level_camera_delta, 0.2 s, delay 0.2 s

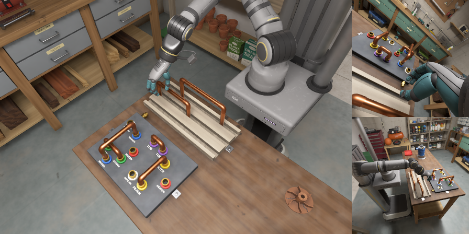R -86 637 575, 6 100 -5, -85 2 -52, 26, tips 13 20 105, 17 58 105, 3 59 105. Base. Camera 768, -5 81 58, 100 6 0

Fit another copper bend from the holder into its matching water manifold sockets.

R531508530504476507500t500500500i499501500m499499500
